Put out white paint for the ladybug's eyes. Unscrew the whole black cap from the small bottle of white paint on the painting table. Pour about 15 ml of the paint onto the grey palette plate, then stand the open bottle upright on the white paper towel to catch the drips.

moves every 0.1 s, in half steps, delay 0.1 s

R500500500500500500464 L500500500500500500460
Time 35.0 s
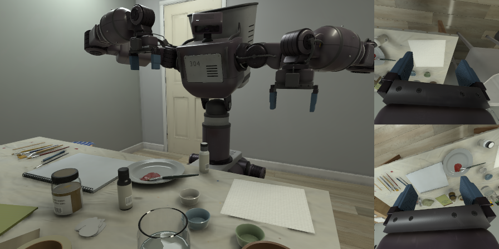C511 R462489465500600500584500445094e396456522 L576521411500600501584500446094e654481449

R498504498498502498500 L496500501500504500460
R497508493497506493500 L490502503500512500460
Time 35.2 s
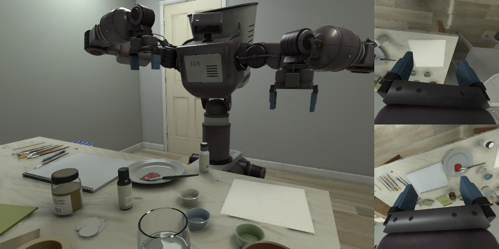C511 R462490465501600500583499445086e396457522 L576521412500600501583500445094e654481449

R496518487496514485500 L477504507500524500500
R493528479493524477500 L462508511500536500460
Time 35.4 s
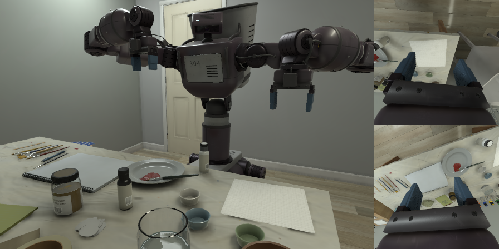C511 R461491464505600499581495441058e395458523 L574522412500600501579500439070e653481447

R490538472490532468500 L449510515500550500470
R486546468491536462500 L439512519500562500500
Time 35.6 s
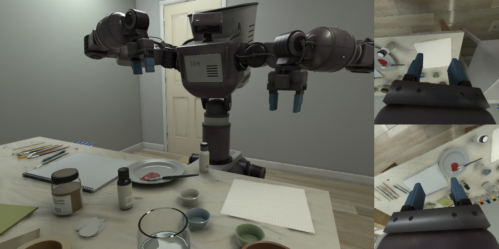C511 R460495461516599494573485433058e393463526 L569523414500600501567500426041e650482444

R487552466492540456500 L432512521500568500500
R487554462495542453500 L430514520500572500500
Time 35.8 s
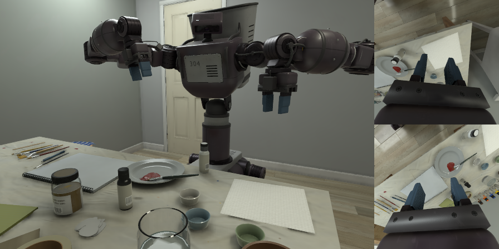C511 R459500458529595489559473424058e391470530 L562524416500600500547500412040e645485439

R487556464497540451500 L428514522500574500500
R491556466499538449500 L428514524500574500500
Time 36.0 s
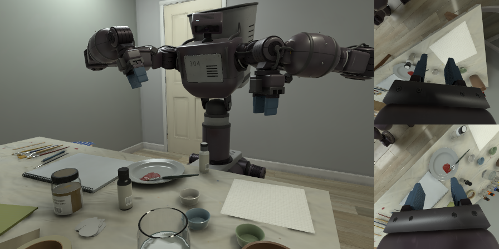C511 R458506454543588482542463417058e390477534 L555526418501600500522500402040e639489435

R492556469504536446500 L428514522500574500500e435530458
R495556467506536444500 L428514522500572500500e437518461
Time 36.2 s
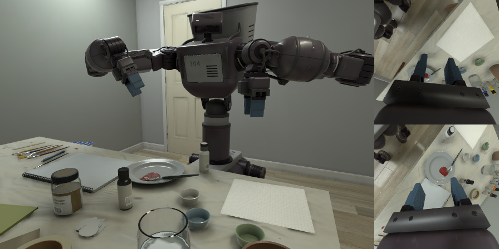C511 R457512450557579477522458412058e390486537 L547527421501600500495500400040e632493430

R494558469510532445500 L428516520500572500500e434522464
R496558473512530445500 L428518522500574500500
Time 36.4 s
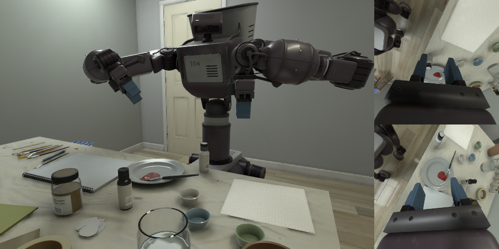C511 R456518447568567472503459409058e391494540 L540529423501600500470500405040e625495426

R499560476514526443500 L430524522500574500500
R501560478514524443500 L430526520500574502500
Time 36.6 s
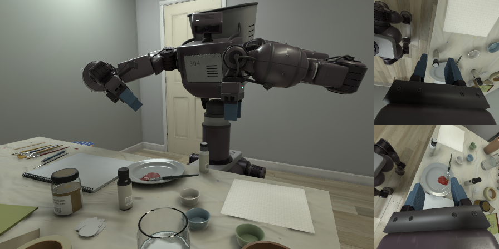C511 R456524444578554468486465407058e393503542 L532531425501600500445500416040e618499423

R503558482516520444500 L435530519502572500500
R506556485518516444500 L441534520500570500500
